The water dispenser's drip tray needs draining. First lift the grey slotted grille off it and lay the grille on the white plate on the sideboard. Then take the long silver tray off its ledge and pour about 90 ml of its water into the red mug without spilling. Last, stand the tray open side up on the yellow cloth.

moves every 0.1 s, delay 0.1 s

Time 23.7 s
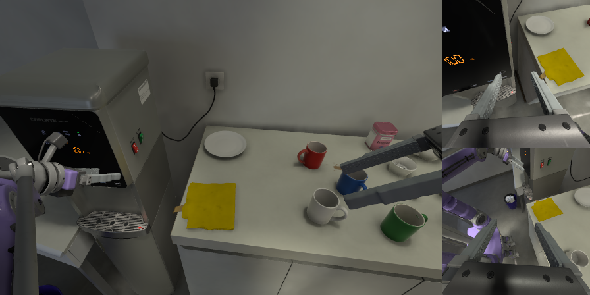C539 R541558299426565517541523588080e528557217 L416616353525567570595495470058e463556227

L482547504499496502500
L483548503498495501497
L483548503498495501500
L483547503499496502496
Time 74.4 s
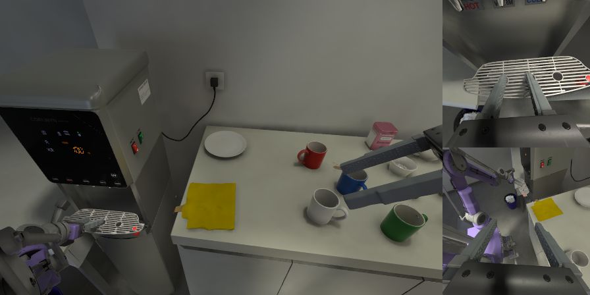C539 R541558299426565517541523588080e528557217 L390665353509571570599499489041e440560255

L535471487
L535471488500502500500
L537473488501502499500
L538474489501503499500
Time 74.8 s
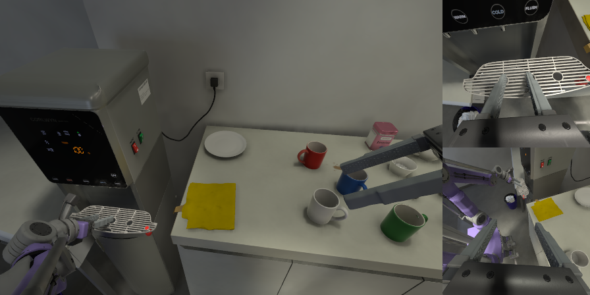C539 R541558299426565517541523588080e528557217 L406652347511571570599499486041e455556238

L540476491500503500500
L542478493500503500500
L543480495501504499500
L543481498501505499500
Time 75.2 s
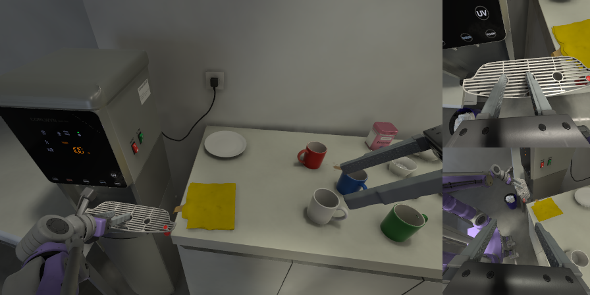C539 R541558299426565517541523588080e528557217 L427641343515571569598498480041e465557221

L544484502500505500500
L545486507500505500500
L545487512500506499500
L543488517501506499500
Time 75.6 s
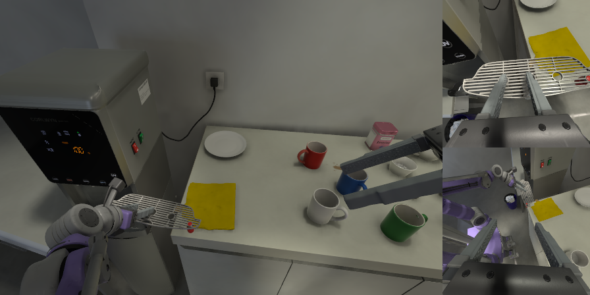C539 R541558299426565517541523588080e528557217 L447635347521571567596498472041e463559211

L541491522501506500500
L539493526500506500500
L535494531500505499500
L530496536500505499500
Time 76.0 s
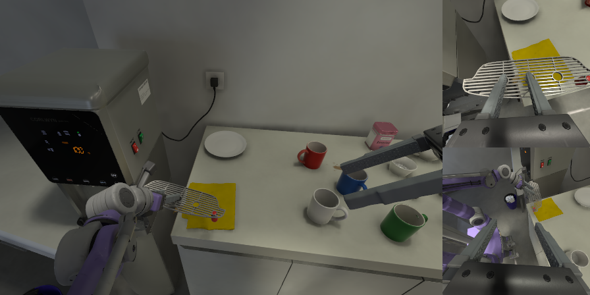C539 R541558299426565517541523588080e528557217 L462632357525571566594499465041e455557218

L526498539500504500500
L523499541500503500500
L521501542501502499500
L518502543501502499500
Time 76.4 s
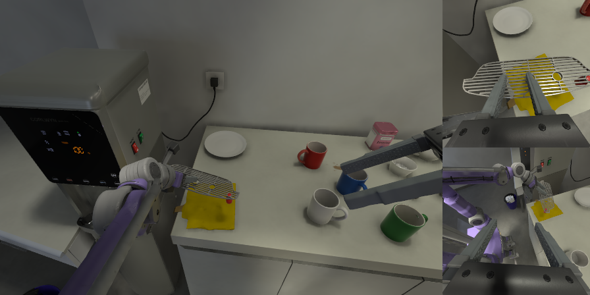C539 R541558299426565517541523588080e528557217 L473632378529571564592498461041e453556237

L516503544
L515504545
L513505545
L513505544
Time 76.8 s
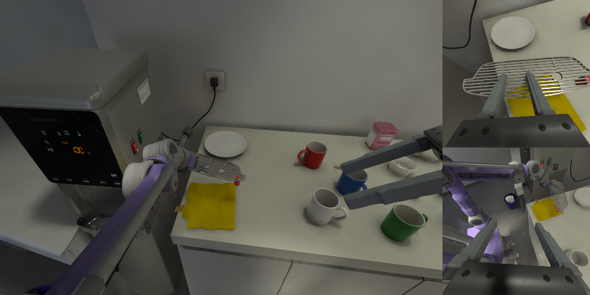C539 R541558299426565517541523588080e528557217 L480634398530571564592498460041e454559257

L513505544
L512506545
L512507545
L512508544500500500500
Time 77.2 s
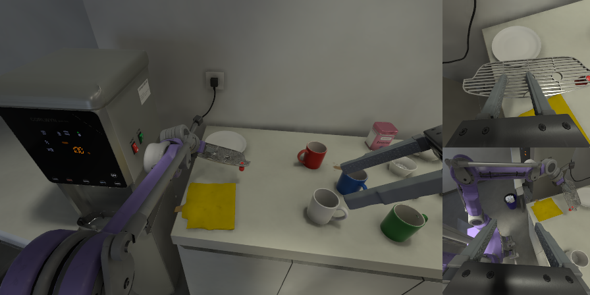C539 R541558299426565517541523588080e528557217 L485637415530571564592498460041e457567275

L512508544
L512508544
L511508544
L511508541
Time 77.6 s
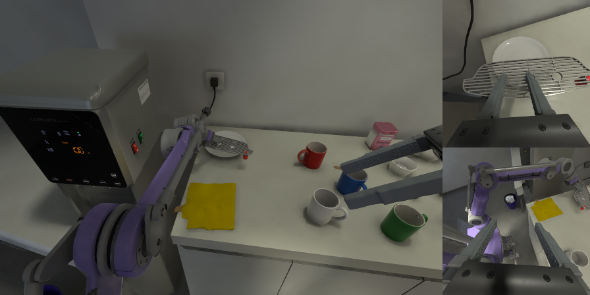C539 R541558299426565517541523588080e528557217 L491641437529571564592498460041e460580293

L510509535
L509510528
L508512521
L506513516
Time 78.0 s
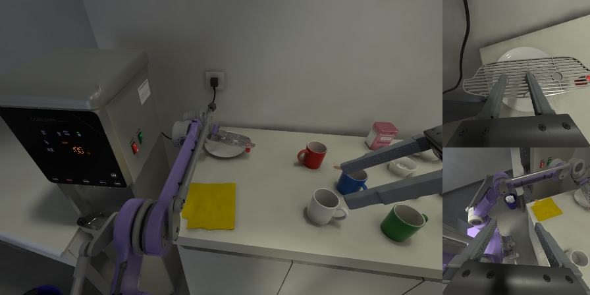C539 R541558299426565517541523588080e528557217 L495645448530571564592498460041e462596305

L504511511
L503507507
L501503503
hold
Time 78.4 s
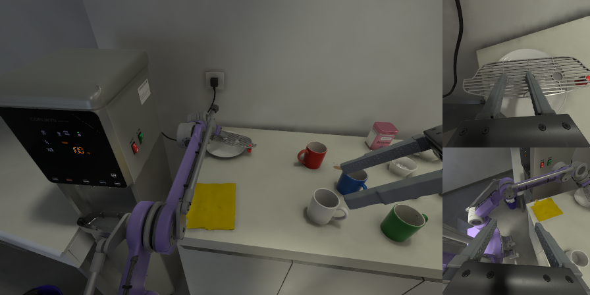C539 R541558299426565517541523588080e528557217 L496649452530571564592498460041e463602308

hold
hold
hold
hold
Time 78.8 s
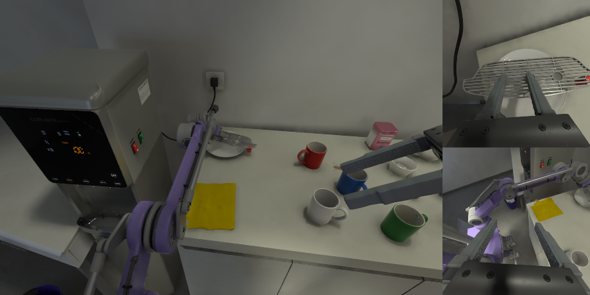C539 R541558299426565517541523588080e528557217 L496649452530571564592498460041e463602308

hold
hold
hold
hold
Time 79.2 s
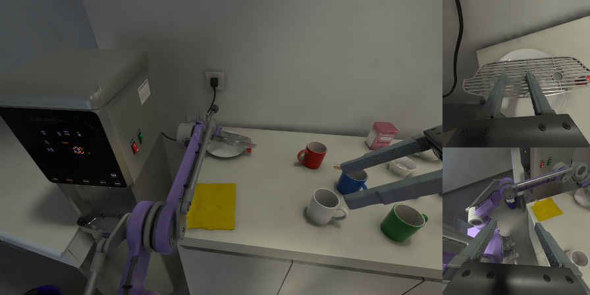C539 R541558299426565517541523588080e528557217 L496649452530571564592498460041e463602308

hold
hold
hold
hold
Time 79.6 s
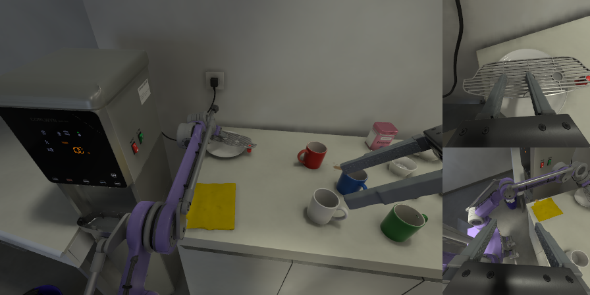C539 R541558299426565517541523588080e528557217 L496649452530571564592498460041e463602308

hold
hold
hold
hold
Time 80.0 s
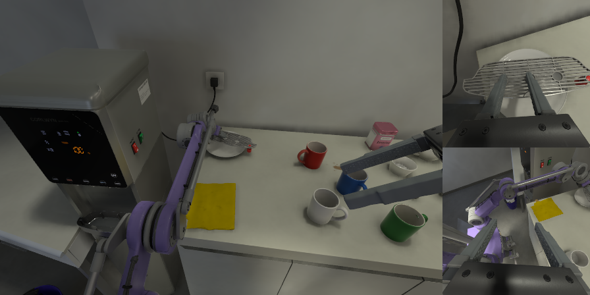C539 R541558299426565517541523588080e528557217 L496649452530571564592498460041e463602308

hold
hold
hold
hold
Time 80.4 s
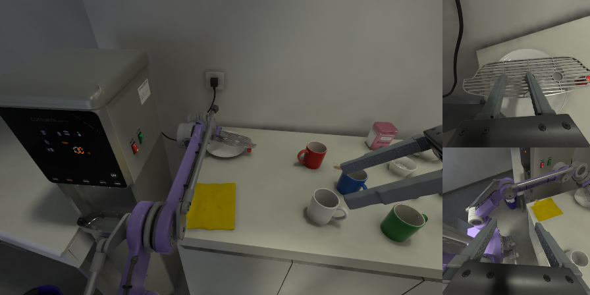C539 R541558299426565517541523588080e528557217 L496649452530571564592498460041e463602308

hold
hold
hold
hold
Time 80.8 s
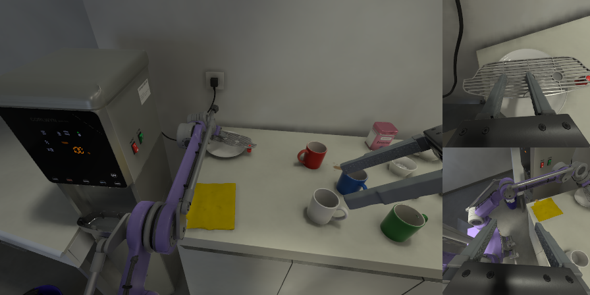C539 R541558299426565517541523588080e528557217 L496649452530571564592498460041e463602308

hold
hold
hold
hold
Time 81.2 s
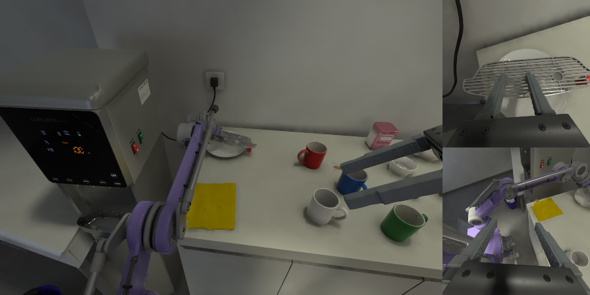C539 R541558299426565517541523588080e528557217 L496649452530571564592498460041e463602308

hold
hold
hold
hold
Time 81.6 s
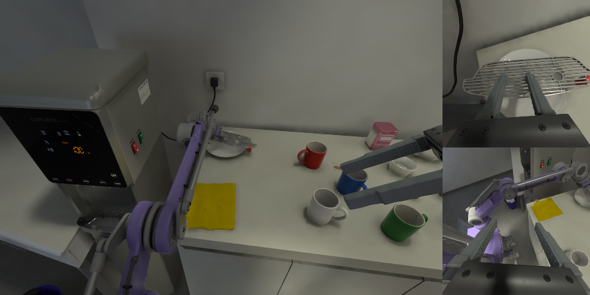C539 R541558299426565517541523588080e528557217 L496649452530571564592498460041e463602308

hold
hold
hold
hold
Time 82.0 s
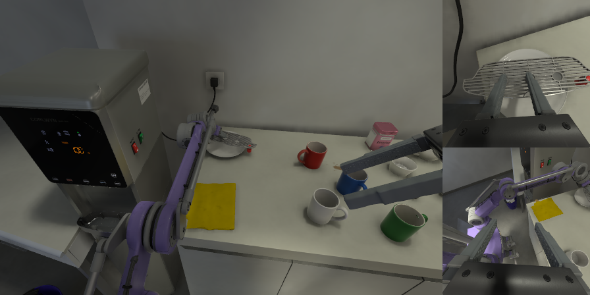C539 R541558299426565517541523588080e528557217 L496649452530571564592498460041e463602308

hold
hold
hold
hold
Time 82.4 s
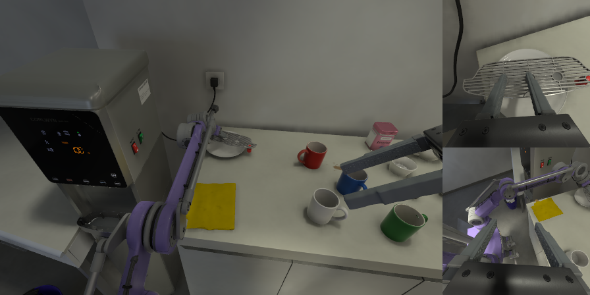C539 R541558299426565517541523588080e528557217 L496649452530571564592498460041e463602308

hold
hold
hold
hold
